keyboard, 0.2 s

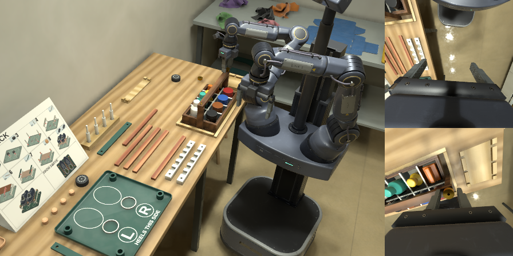R 223 1011 1738, 0 100 0, 62 0 78, 40. L 266 853 1181, 0 100 0, 81 0 -58, 110. Base. Camera 1175, 3 63 78, 100 -5 0

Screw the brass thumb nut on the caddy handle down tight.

R> q5 x40
